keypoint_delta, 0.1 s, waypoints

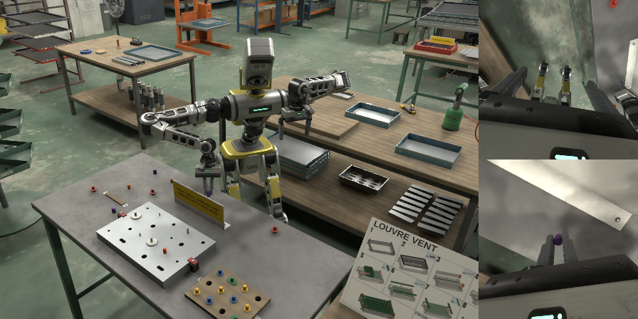R -135 1001 1455, 0 97 -26, -100 0 2, 16. L 232 739 1495, 0 100 0, -94 0 -33, 110. Base. Camera 1051, 0 50 87, 100 0 0

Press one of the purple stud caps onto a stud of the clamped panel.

R498460496485500500516500499 L499500500 B500500499
